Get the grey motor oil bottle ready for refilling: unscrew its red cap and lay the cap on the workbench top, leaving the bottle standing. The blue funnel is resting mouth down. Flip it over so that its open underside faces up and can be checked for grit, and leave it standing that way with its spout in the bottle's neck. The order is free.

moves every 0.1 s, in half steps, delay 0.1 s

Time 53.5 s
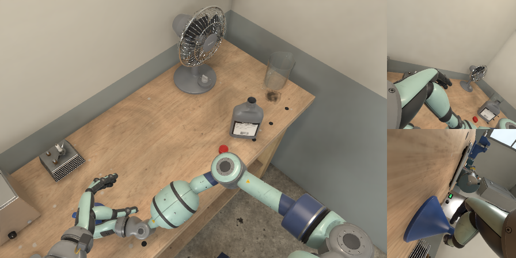C556 R413742324430518569430500429017t515525624i515569625m506543574r490541566e531695343 L457673317569550552560500420088t515505625i521402626m504402625r488401622e430656188

Rt499504500i500496500
Rt499504500i500496500
Ri500495500
Rt500504500i500495500
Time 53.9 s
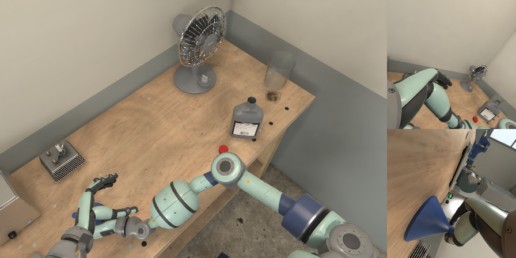C556 R413742324430518569430500429010t515529624i515565625m506543574r490541566e531695343 L457673317569550552560500420088t515505625i521402626m504402625r488401622e430656188

Rt500504500i500495500
Rt500501500i500498500
Rt501503499i501496499m500500498r500500498
Ri501496498m500500497r500500497
Rt501506498i501494498m500500497
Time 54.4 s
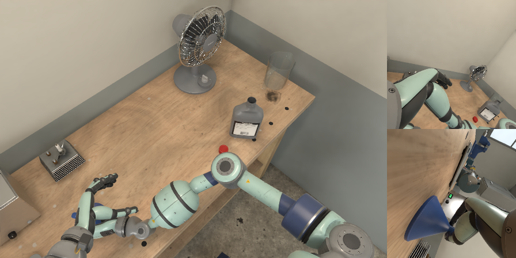C556 R413742324430518569430500429006t515531625i515562626m506543574r490541565e531695343 L457673317569550552560500420088t515505625i521402626m504402625r488401622e430656188

Rm500500497r500500497
Rt500506499
Rm500500498
hold
R501492498
